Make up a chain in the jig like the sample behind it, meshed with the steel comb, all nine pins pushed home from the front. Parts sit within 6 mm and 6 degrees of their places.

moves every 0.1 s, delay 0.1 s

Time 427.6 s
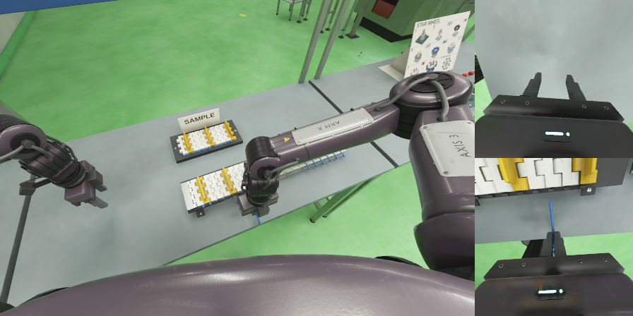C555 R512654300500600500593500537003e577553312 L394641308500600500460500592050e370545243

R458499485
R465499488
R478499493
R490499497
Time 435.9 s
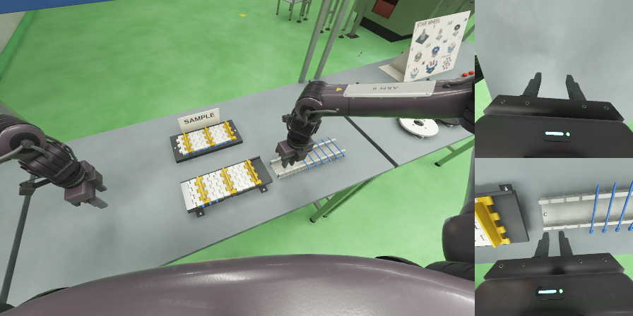C555 R549647344500600500593500537019e598541302 L394640308500600500460500592050e370546243

R542510524e502505499
R536510520
R523507513
R512503506
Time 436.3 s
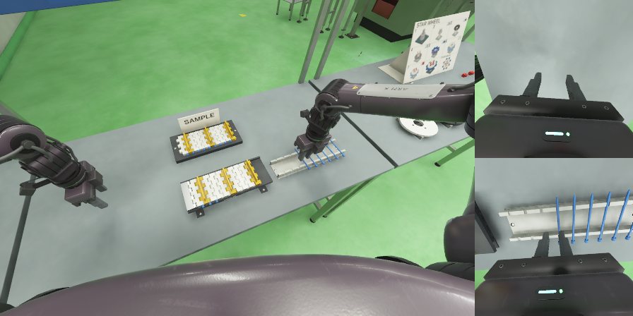C555 R566652354500600500593500537019e600543300 L394641308500600500460500592050e369546243

hold
hold
hold
hold
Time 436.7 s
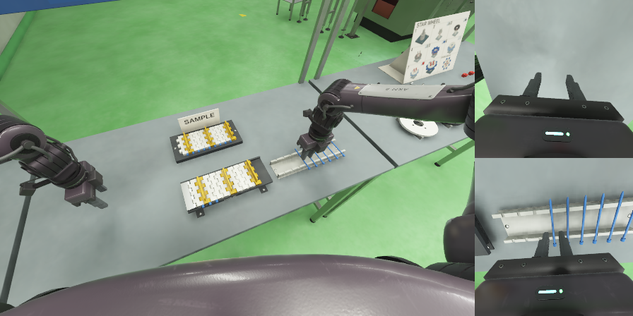C555 R568653356500600500593500537019e600544300 L394641307500600500460500592050e370546243

R501500499
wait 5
R499502499
R499506499
R499512499
R500516499
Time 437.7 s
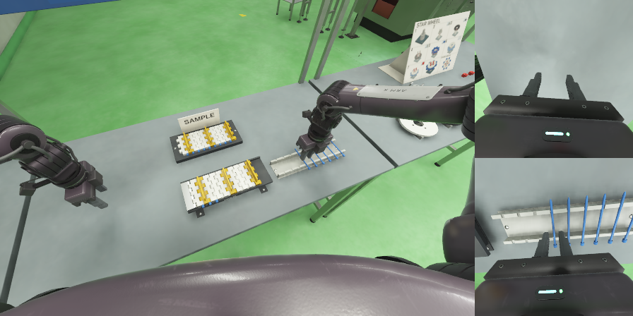C555 R568654356500600500593500537019e600545301 L394641308500600500460500592050e370546243

R500514499e495513503
R501508499e499513500
R501503498
hold
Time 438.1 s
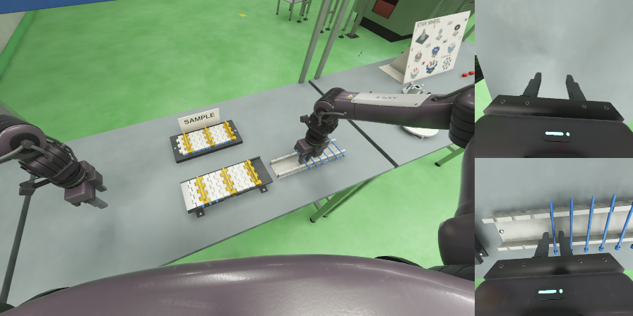C555 R568660355500600500593500537019e599549301 L394640307500600500460500592050e370545243

hold
R501499499500500500481
hold
hold
R500500499
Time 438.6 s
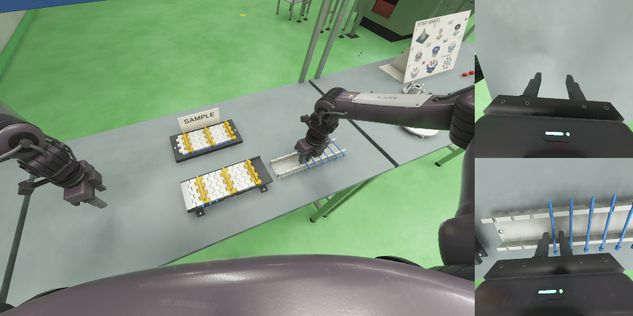C555 R568659356500600500593500537019e599549301 L394640308500600500460500592050e370545243

hold
hold
hold
hold
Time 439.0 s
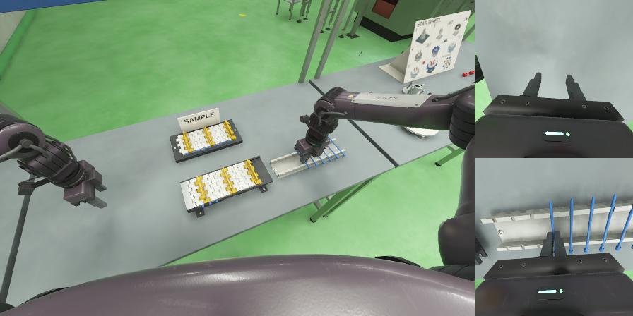C555 R567660356500600500593500537003e599549301 L394640307500600500460500592050e370545243

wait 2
R501495498
R501490496
R502485487
R502485476
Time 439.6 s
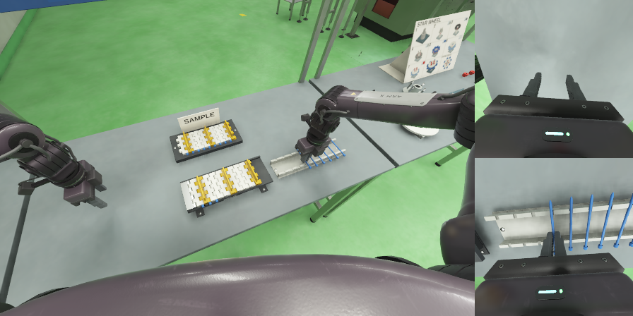C555 R568657354500600500593500537003e600548300 L394640307500600500460500592050e370545243

R494490463
R484496452
R474499447
R468500446e503499497
